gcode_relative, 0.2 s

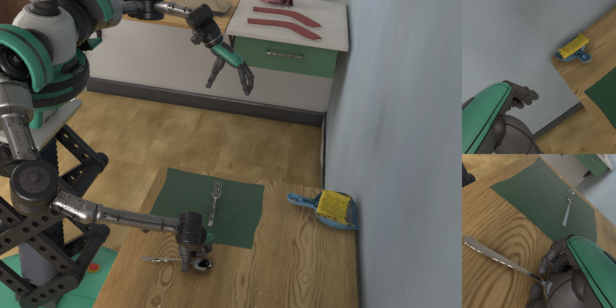R 503 -250 9, 0 0 -100, -5 100 0, 7, tips 17 31 107, 18 62 108, 6 43 74, -10 40 66, -22 38 59. L 484 239 265, 0 0 -100, -100 0 0, 96, tips 15 12 123, 21 -106 124, 4 -106 125, -13 -107 122, -28 -104 102. Base. Camera 720 -1287 993, -11 84 -53, 98 19 9

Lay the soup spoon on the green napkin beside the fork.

T1 G91 G1 X-0.3 Y-0.4 Z-1.3 A0.0 B0.1 C0.3 S3.3
T1 M100 (index) -0.3 -4.1 0.1
